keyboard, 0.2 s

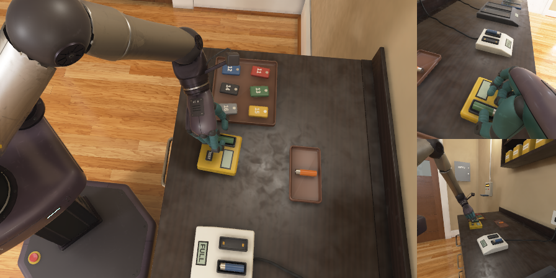R 35 799 378, 46 88 -8, -16 0 -99, 14, tips 18 27 106, 18 67 107, 6 44 74, -10 40 66, -22 39 60. Camera 849, -1 91 42, 100 1 0

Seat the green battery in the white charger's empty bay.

> f11 x7 thumb 0 5 0 index 0 -4 0
